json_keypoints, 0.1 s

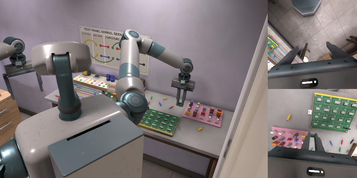R 215 -726 106, 0 -1 -100, 89 45 0, 19. L 624 28 254, 0 0 -100, 0 100 0, 128. Base. Camera -440 150 837, 68 -53 -51, -61 -80 2
{"right": {"points": [215.0, -725.0, 226.4, 197.9, -734.7, 106.5, 232.5, -717.4, 106.4]}, "left": {"points": [623.9, 27.8, 373.9, 623.6, 102.1, 254.0, 623.6, -45.9, 253.7]}, "base": [0.0, 0.0, 0.000]}

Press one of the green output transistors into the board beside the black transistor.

{"right": {"points": [267.6, -676.0, 226.2, 259.1, -680.6, 106.2, 277.0, -671.6, 106.2]}, "left": {"points": [624.1, 27.9, 373.7, 623.7, 102.2, 253.9, 623.7, -45.8, 253.5]}, "base": [-0.1, 0.0, 0.000]}
